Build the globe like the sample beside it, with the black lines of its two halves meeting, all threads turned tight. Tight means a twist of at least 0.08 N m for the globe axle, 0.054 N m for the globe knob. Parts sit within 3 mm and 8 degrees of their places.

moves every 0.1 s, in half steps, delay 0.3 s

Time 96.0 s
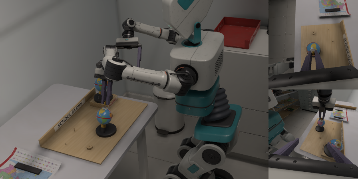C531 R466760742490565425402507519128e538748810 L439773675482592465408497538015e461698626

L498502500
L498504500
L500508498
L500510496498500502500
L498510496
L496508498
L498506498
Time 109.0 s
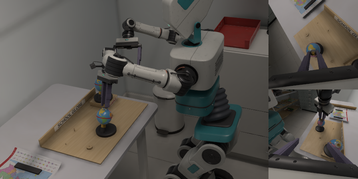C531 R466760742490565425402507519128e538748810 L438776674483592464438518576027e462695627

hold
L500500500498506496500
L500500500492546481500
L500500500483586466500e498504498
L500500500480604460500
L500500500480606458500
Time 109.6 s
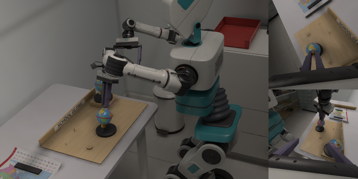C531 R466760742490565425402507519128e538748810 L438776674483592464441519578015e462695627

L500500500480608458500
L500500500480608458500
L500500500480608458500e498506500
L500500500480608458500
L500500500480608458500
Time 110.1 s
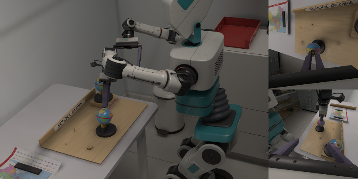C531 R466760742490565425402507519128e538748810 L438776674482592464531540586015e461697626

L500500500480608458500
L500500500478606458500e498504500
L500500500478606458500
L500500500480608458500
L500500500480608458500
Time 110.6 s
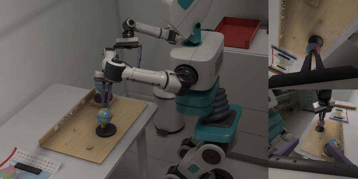C531 R466760742490565425402507519128e538748810 L438776674482592465598521505015e460700625

L498500500480608458500e500502500
L498500500480608458500
L498500500480608458500
L498500500478608458500
L498500500478608458500
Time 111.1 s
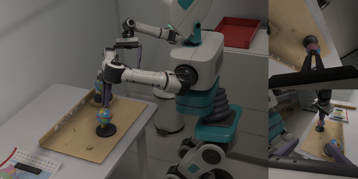C531 R466760742490565425402507519128e538748810 L438776674482592465554479418015e460701625

L498500500480608458500e500500500
L498500500480606458500
L498500500482600462512
L498500500488566477500
L500500500495526491500
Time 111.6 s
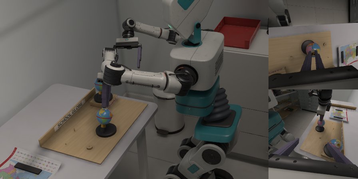C531 R466760742490565425402507519128e538748810 L438776674483592464449461424015e459703624

L500500500498506498500
hold
hold
hold
hold
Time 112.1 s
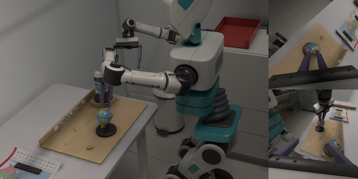C531 R466760742490565425402507519128e538748810 L438776674483592464412469463027e459704624

L500500502508454517500
L500500500519408536500
L500500500520394542500e502492500
L500500500520394542500
L500500500520392542500
L500500500520392542500e504490500
L500500500520392542500
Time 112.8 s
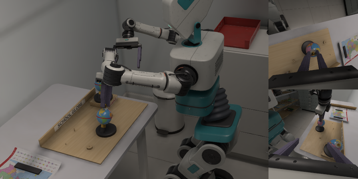C531 R466760742490565425402507519128e538748810 L438776674482592464463460416027e459703625

L500500500520392542500
L498500500522392542500
L498500500522394542500e504490500
L500500500520394542500
L502500500520392542500
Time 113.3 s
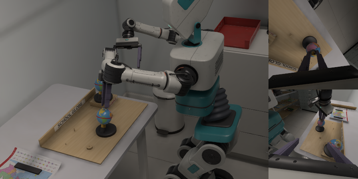C531 R466760742490565425402507519128e538748810 L438776674483592464566484427027e460701625

L500500500520392542500
L500500500520392542500
L500500500520392542500e504488502
L500500500520394542500
L500500500520394542500
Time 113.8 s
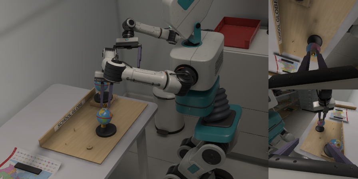C531 R466760742490565425402507519128e538748810 L438776674483592464597522509027e460700626

L500500500522392542500
L500500500520392542500e506486503
L500500500520392542500
L500498502520392542500
L500500500518400540473
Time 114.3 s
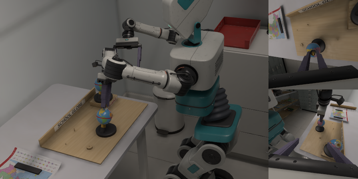C531 R466760742490565425402507519128e538748810 L438776674483592464527539588027e461697626

L500500500512438525500
hold
L500500500500496500500
hold
hold
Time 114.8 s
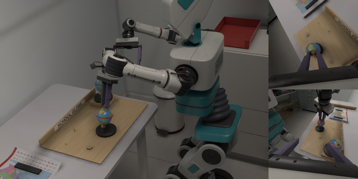C531 R466760742490565425402507519128e538748810 L438776674482592464437517576025e462695627

L500500500498508498500
L500500500492546483500
L500500500483588466500e498504498
L500500500480604458500
L500500500480606458500
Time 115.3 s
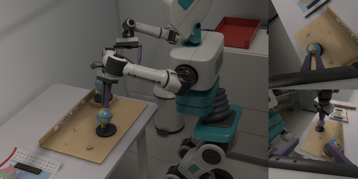C531 R466760742490565425402507519128e538748810 L438776674483592464438518577015e462695627

L500500500480608458500
L500500500480608458500e498506496
L500500500480608458500
L500500500480608458500
L500500500480606458500
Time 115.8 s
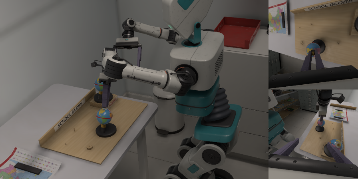C531 R466760742490565425402507519128e538748810 L438776674482592464534540585015e461697626

L500500500480606458500e498506498
L500500500480608456500
L500500500480608456500
L500500500480608458500
L500500500480608458500e498504500
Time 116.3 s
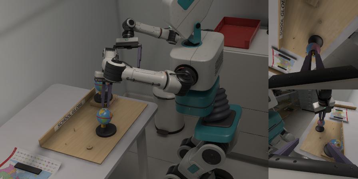C531 R466760742490565425402507519128e538748810 L438776674482592464598520503015e460699625

L498500500478608458500
L500500500480606458500
L500500500480606458500
L500500500480608458500e500502502
L500500500480608458500
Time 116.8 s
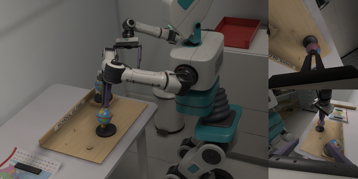C531 R466760742490565425402507519128e538748810 L438776674482592464542474413015e459702624

L500500500480608458500
L500500500480608458500
L500500500480600460512e498502502
L500500500486566475500
L500500500495526489500
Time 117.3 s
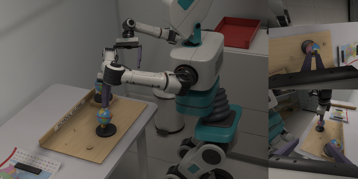C531 R466760742490565425402507519128e538748810 L438776674483592465447461425015e459703624

L500500500500506498500
hold
L500500500500500500500
hold
hold
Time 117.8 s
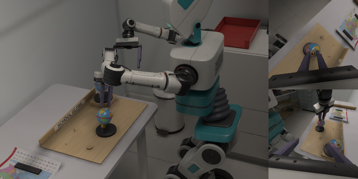C531 R466760742490565425402507519128e538748810 L438777674483592464411470465027e459704624

hold
L500500500508454519500
L500500500517408536500
L500500500520394542500e504490502
L500500500520392542500
L500500500520392542500
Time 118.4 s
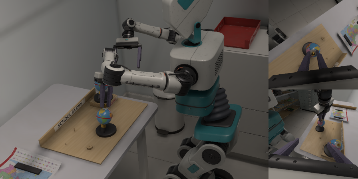C531 R466760742490565425402507519128e538748810 L438777674483592464425464444027e459704624

L500500500520392542500
L500500500520392542500
L500500500522394542500e504490500
L500500500522394542500
L500500500520392542500
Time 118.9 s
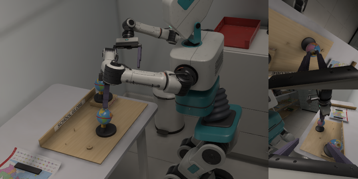C531 R466760742490565425402507519128e538748810 L438777674483592464536471411027e459702625

L500500500520392542500
L500500500520392542500e504488502
L500500500520392542500
L500500502520392542500
L500500500520394542500
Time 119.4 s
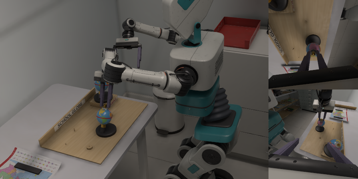C531 R466760742490565425402507519128e538748810 L438777674483592464598513486027e460700625

L500498500520394542500
L500500500520392542500e506484503
L500500500520392542500
L500500500520392542500
L500500500520392542500
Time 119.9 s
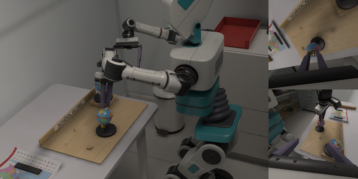C531 R466760742490565425402507519128e538748810 L438776674483592464559539571027e461699626

L500500500520392544500
L500500500518400540473
L500500500512438523500
hold
L500500500500498502500
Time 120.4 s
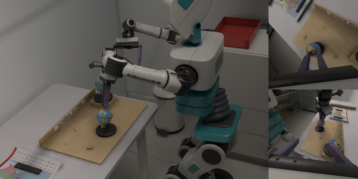C531 R466760742490565425402507519128e538748810 L438777674483592464455525586027e462695627

hold
L500500500500500500500
L500500500498508496500
L500500500492546481500
L500500500485586466500e500500498
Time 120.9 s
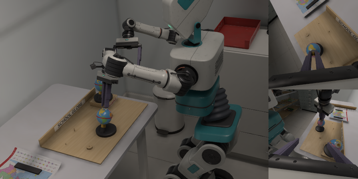C531 R466760742490565425402507519128e538748810 L438777674483592464439519577015e462695627

L500500500482604460500
L500500500480608458500
L500500500480608458500
L500500500480606458500
L500500500480606458500
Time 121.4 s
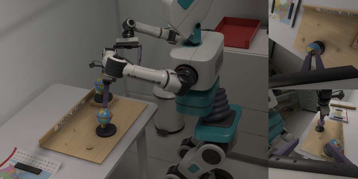C531 R466760742490565425402507519128e538748810 L438777674483592464515538591015e461696626

L500500500480608458500e498506498
L500500500480608458500
L500500500480608458500
L500500500480608456500
L500500500480608456500e498504500
